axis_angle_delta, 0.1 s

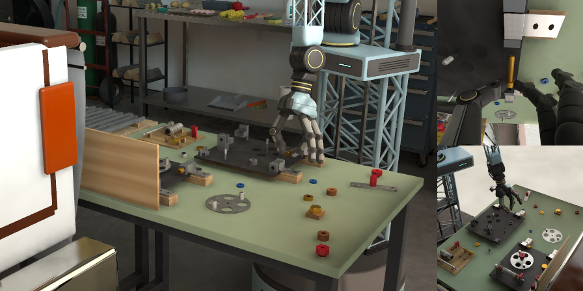R 529 263 65, 30 10 -95, -33 94 0, 10, tips 0 -18 175, 30 92 177, 0 15 178, -30 92 177. Base. Camera 1804 1549 674, -59 -75 -32, -79 61 2

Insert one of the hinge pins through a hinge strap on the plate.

position: 0.0 0.0 0.0; rotation: 0.45 0.81 0.38 0.1; gripper: 0.0; thumb: 0.0 1.2 -0.4; index: 0.0 0.1 0.0; middle: 0.0 -1.9 -0.8; ring: 0.0 0.1 0.0
